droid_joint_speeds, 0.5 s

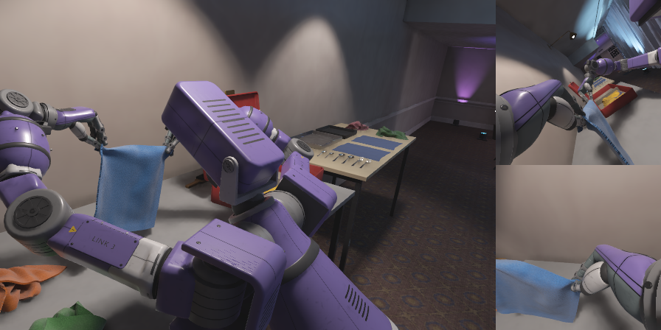R joints 152 78 -85 105 103 -64 56, 545 -275 279, 14 64 -75, 98 -21 0, 0, tips 16 40 125, 21 52 126, 3 47 125, -13 47 121. L joints 134 16 -54 51 132 -82 -51, 583 -39 341, -8 -57 -82, 11 81 -58, 0, tips 16 -40 125, 22 -53 126, 4 -49 126, -12 -47 122. Torso joints 252. Base. Camera -120 612 604, 37 -87 -31, -91 -42 9

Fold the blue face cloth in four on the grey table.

[0.05, -0.22, 0.25, -0.27, -0.06, -0.42, -0.08, 1.00, 0.000, 0.000, 0.000, 0.000, 0.000, 0.000, 0.000, 0.000, 0.000, 0.000, 0.000, 0.000, -0.03, -0.02, -0.01, -0.04, -0.01, 0.00, -0.05, 1.00, 0.000, 0.000, 0.000, 0.000, 0.000, 0.000, 0.000, 0.000, 0.000, 0.000, 0.000, 0.000, -0.002, 0.000, 0.000, 0.000]
